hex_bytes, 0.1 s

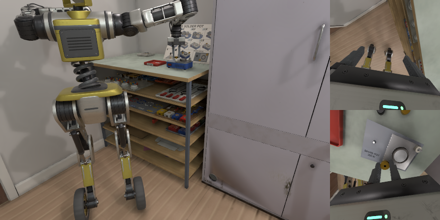R 69 224 1358, 0 100 0, 100 0 -4, 24. L -483 153 1369, 0 100 0, 97 0 26, 110. Base. Camera 1156, -1 41 91, 100 3 0

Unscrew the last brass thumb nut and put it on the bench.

800800800800800800AC4800800800800800800000800800800
